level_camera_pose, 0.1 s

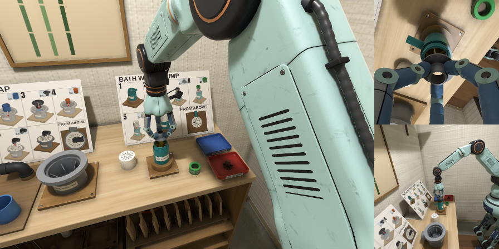R -82 387 509, 1 100 0, 24 0 -97, 19, tips 0 -16 146, 16 9 146, -15 9 146. Base. Camera 550, 2 57 82, 100 -3 0
R480597377501600500524500403019t500500500i500500500m500500500 B500500500

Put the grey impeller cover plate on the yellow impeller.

R479598377501600500524500403004t500521488i474484482m525485483
